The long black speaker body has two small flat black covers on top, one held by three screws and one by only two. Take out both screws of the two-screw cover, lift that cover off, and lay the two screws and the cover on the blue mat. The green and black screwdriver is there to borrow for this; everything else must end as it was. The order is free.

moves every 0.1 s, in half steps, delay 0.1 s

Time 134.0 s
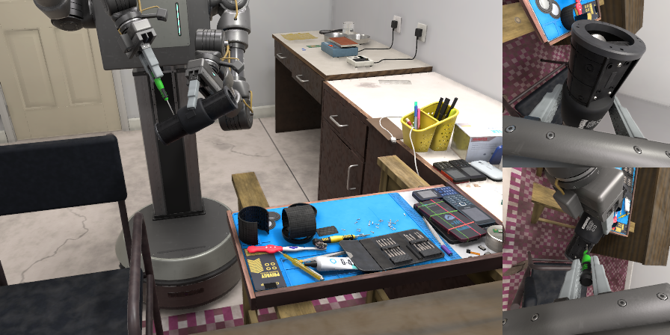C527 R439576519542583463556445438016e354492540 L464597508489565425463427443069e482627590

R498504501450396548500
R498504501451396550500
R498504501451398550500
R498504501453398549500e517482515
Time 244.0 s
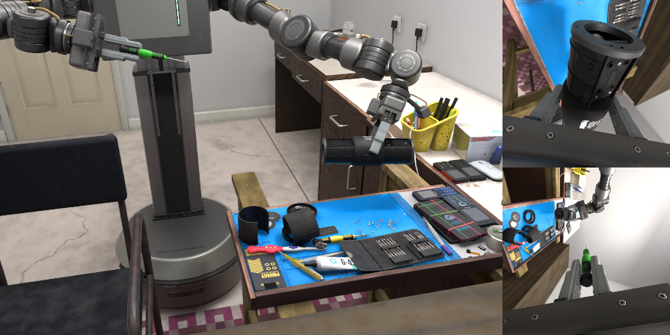C527 R439552485597523499522411541016e321534529 L565616488459580456494450414069e532563564

R503514505500496519500 L439506515498488501500e404606495
R505518508501496523500 L421508522498486501500e397612506
R506522510502496529500 L408510528499484503500e389610516
R506524510502494532500 L399512531499482503500e389602526
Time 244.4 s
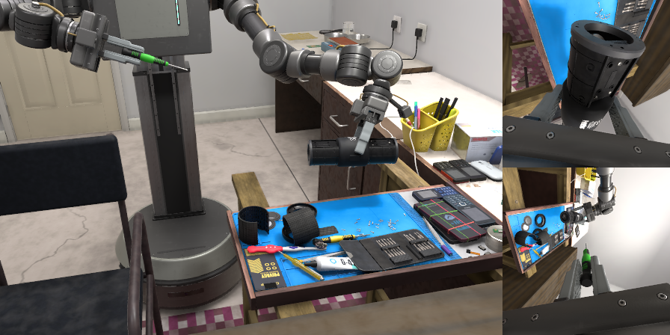C527 R439555486594534501530414541016e324529528 L555617490463580453500449414069e515581563

R506526510501494535500 L394514535498480504500e392592536
R504528510501494535500 L393512533497480502500
R504526510501494535500 L392514531498480504500
R504524510501494535500 L393512530499480503500
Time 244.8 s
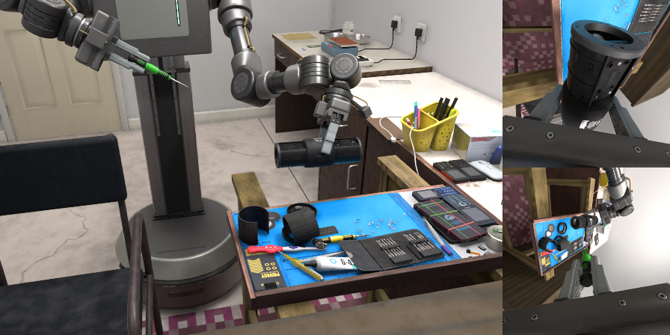C527 R441561487584554505547422541016e332519528 L535620496469579447512448415069e494600569

R505526511502494537500 L395514532499480503500
R505526511502496537500 L395514532498480501500
R504526510501494535500 L396514531497480502500e436554571
R502524511501494535500 L395512532498480504500e459552576
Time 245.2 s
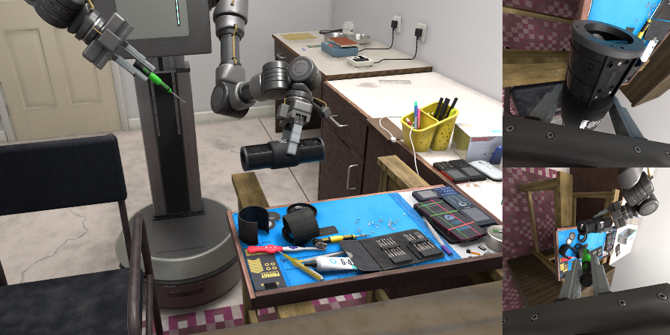C527 R442566489569572509563435543016e345510528 L514623502476578443525448418069e477612581

R502524511501494535500 L397510532498480504500e487550580
R504524510501494535500 L395512532499480503500e503546579
R504524510501494535500 L401512530498482501500e513538572
R504524510501494535500 L405508525498484501500e526530559
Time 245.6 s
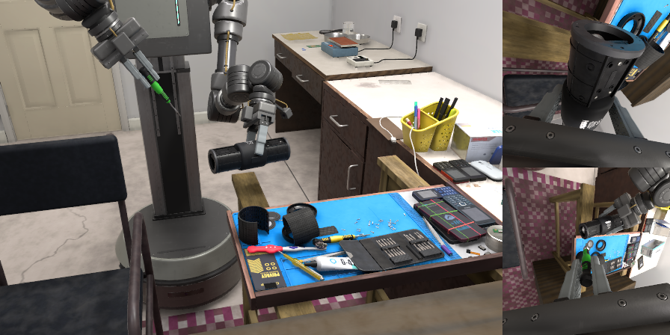C527 R442571491549586512574451545016e361503530 L493625508484577439537447424069e473622596

R504526510502496532500 L421498515497488502500e534518535
R505530508502496525500 L440492503499492503500e537508510
R508538509501498516500 L461488494e527500494
R510546508499498510500 L479488492500500500500e517496489
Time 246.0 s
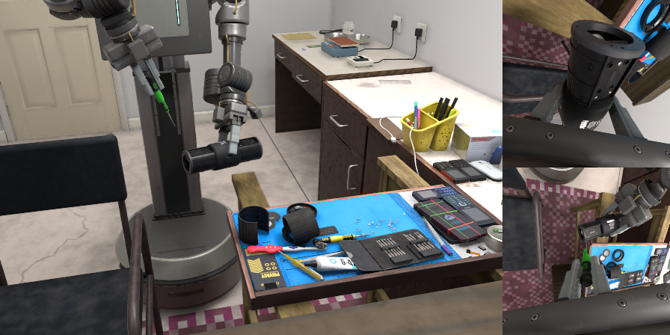C527 R443576493530594514582467547016e378502534 L477626511489576436545447428069e479627605

R511552510 L490490495
R513550509
R512538507
R508526505
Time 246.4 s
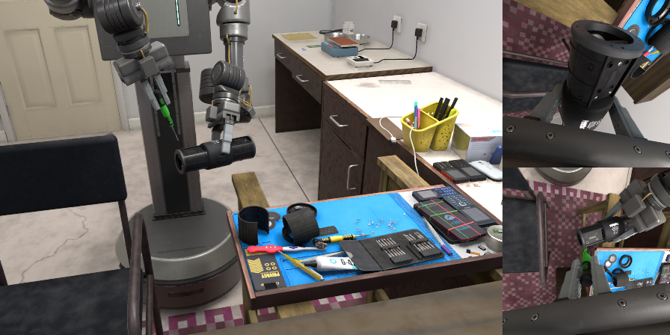C527 R445586494525596515583471548016e383507534 L474625510489577437545447428069e482626603

hold
R499504503
hold
hold
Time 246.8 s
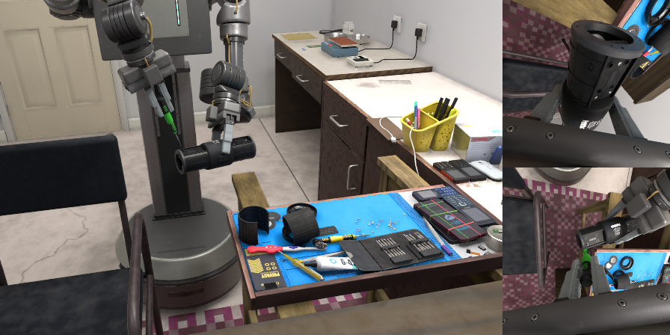C527 R446589495525596514583471548016e383509533 L474625510489577437545447428069e482626603

hold
R503508498506500501500
R508514497508500502500
R509518499
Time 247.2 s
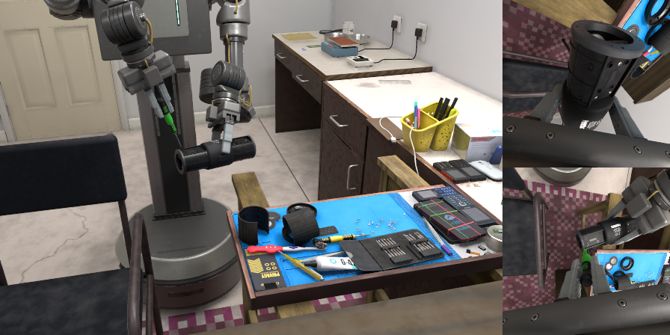C527 R446590495525595517583470548016e384509533 L474625510489577437545447428069e482626603

R507512500
R501508502
R498502501500500500500
hold
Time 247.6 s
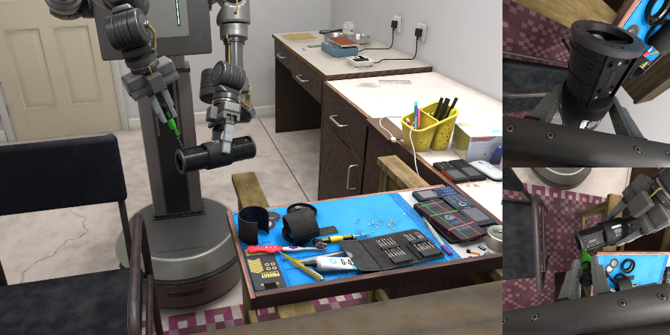C527 R448593494525595518583470547016e387513533 L474625510489577437545447428069e482626603

hold
hold
R501502502
R501504502
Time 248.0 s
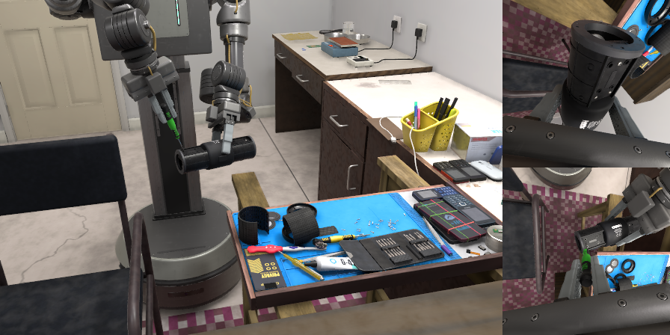C527 R448593494524595518583470547016e387513533 L474625510489577437545447428069e482626603

R501506502
R501508502
R494510499505500492500
R490512495511500484500
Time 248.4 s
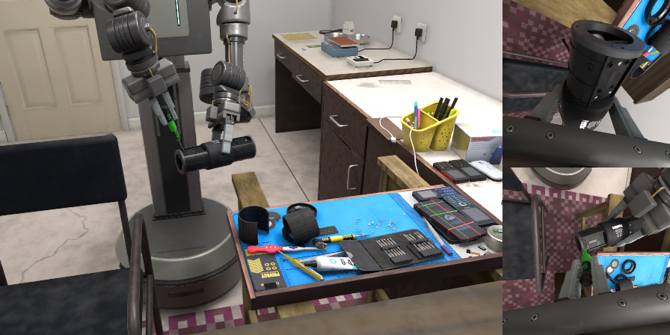C527 R448594495525595518583469547016e388514533 L474625510489577437545447428069e482626603

R483514492514500477500
R483516492514502474500
R481516493517502470500
R482516495517502470500
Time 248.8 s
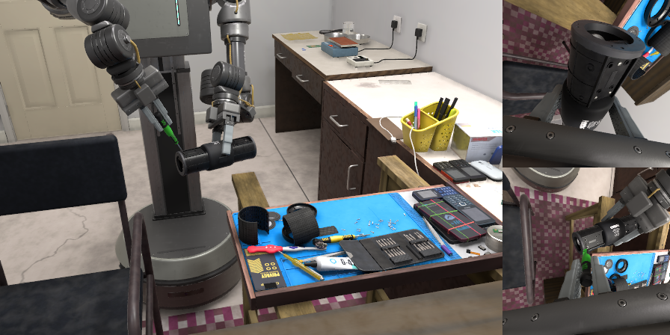C527 R445597493539588526577453543016e379519529 L475626510490578438543447427069e484626603

R489512498513500480500
hold
hold
hold
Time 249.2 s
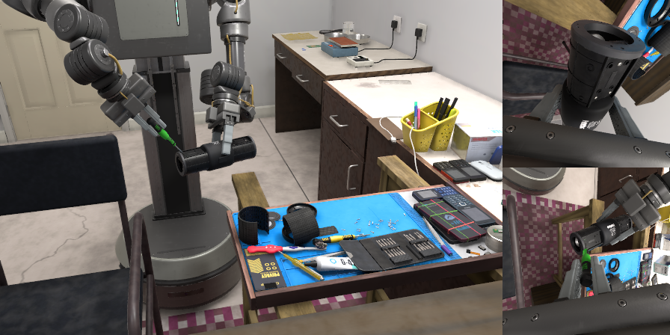C527 R442598491549581532571442539016e371525526 L475626510490578438544447427069e484626603

R503504505
R497510502505500492500
R492518498510500482500
R490520499513500480500
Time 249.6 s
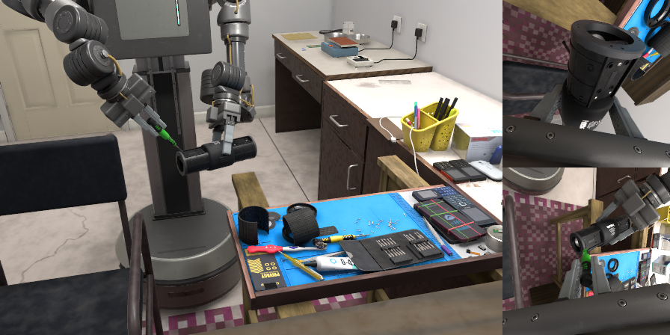C527 R442599491551579533570439538016e370525526 L475626510490578438544447427069e484626603

R496514500509500487500
R499506503
hold
hold
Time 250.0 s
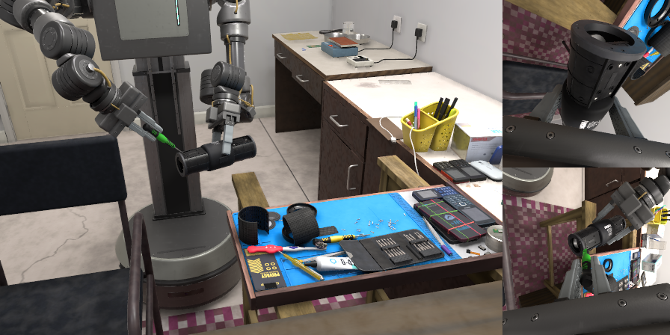C527 R441601490558573536565432535016e366531524 L475626510490577438544447427069e483626603

R503502505499498503500
R503500505498498504500
R506498506497500507500
R507494507496500509500
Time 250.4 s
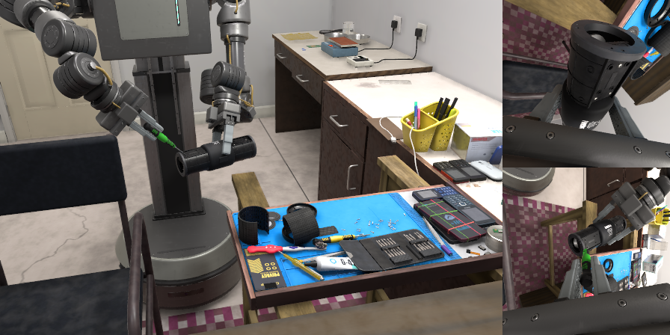C527 R441600490556574536565433536016e366530524 L475626510490577437544447427069e483626603

R507492507495500510500
R506492506495498510500
R506492506495498510500
R506490506495500510500
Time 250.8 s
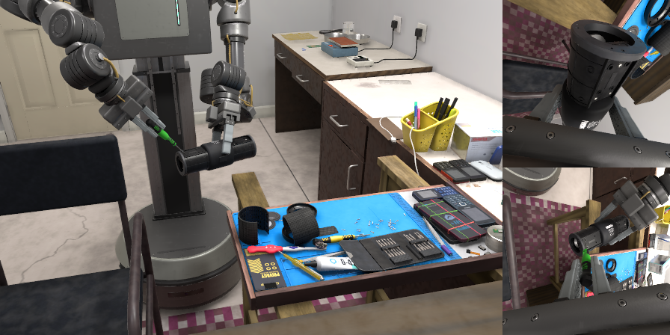C527 R442599491551579533569439538016e368527525 L474625510489577437544447428069e483626603

R506488506495500510500
R506488506495500510500
R508488505495498510500
R508486505493498512500
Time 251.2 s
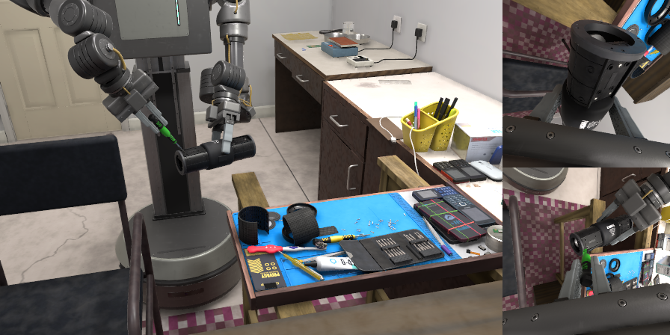C527 R443597492546584530573445540016e372523526 L474625510489576437545447428069e482626603

R506484506491500513500
R505484508489500512500
R502488515483502511500
R501490523475502509500
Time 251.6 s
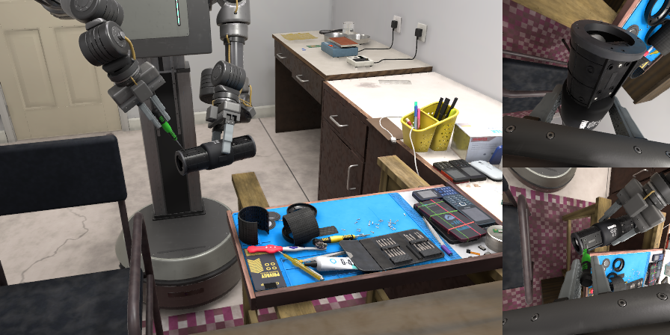C527 R445594493539589525577454544016e375518528 L474625510489576437545447428069e482626603

R499494532466504510500
R498494537462504508500
R497494540459504507500
R497496540458504505500
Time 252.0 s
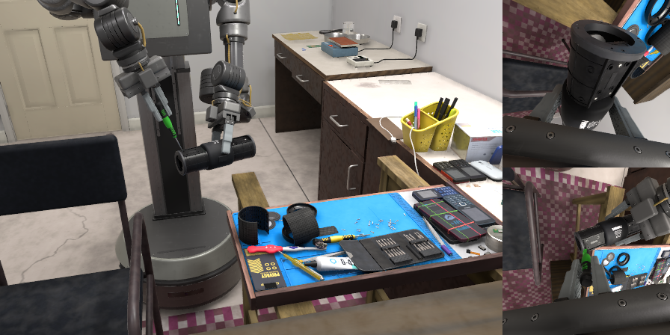C527 R444593499534594502581470551016e369510529 L474625510489577437545447428069e481626603

R497496540459504507500
R499496539461504506500e515460519
R500498533465502505500
R500502526474502505500
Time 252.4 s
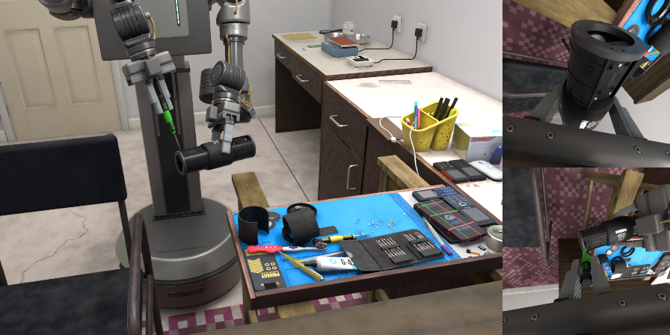C527 R444592507530592475583488554016e368502532 L474625510489577437545447428069e482626603

R500504514483502504500
R499506506
hold
hold
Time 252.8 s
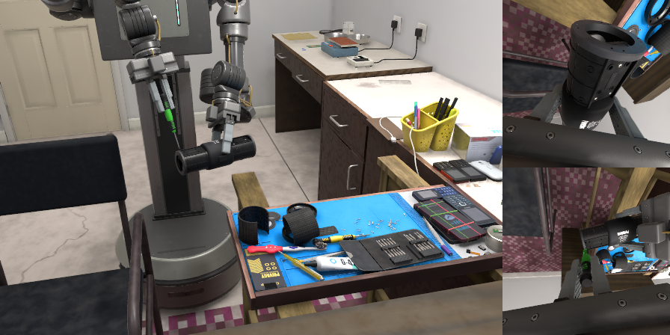C527 R444593510528590466584495554016e372499534 L474625510489577437545447428069e482626603

hold
R501504497
R501510494
R497514492503496493500
R491512489506492487500
